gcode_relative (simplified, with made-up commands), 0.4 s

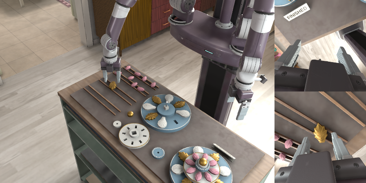R 476 -266 941, -1 0 -100, 68 -73 -1, 57. L 293 327 1041, 0 0 -100, -58 -81 0, 94. Base. Camera 1132 648 1834, -51 -56 -66, -74 67 0

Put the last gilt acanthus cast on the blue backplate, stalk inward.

T1 G91 G1 X0.3 Y-0.9 Z-26.4
